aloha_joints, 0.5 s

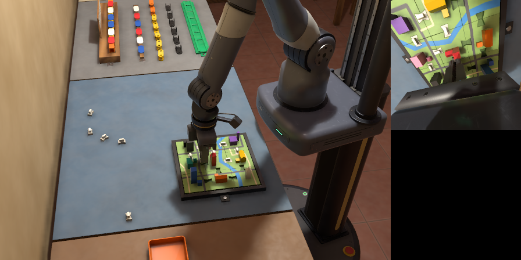R joints -11 43 111 0 26 -157, 402 64 892, 0 0 -100, 21 98 0, 5. Torso joints 589. Base. Camera 753 916 1768, -27 -71 -64, -93 36 -1
[-0.184, 0.749, 1.938, 0.000, 0.452, -2.743, 0.04, 0.589, 0.000, 0.000, 0.000]

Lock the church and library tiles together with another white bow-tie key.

[-0.185, 0.780, 1.934, 0.000, 0.425, -2.742, 0.00, 0.589, 0.000, 0.000, 0.000]
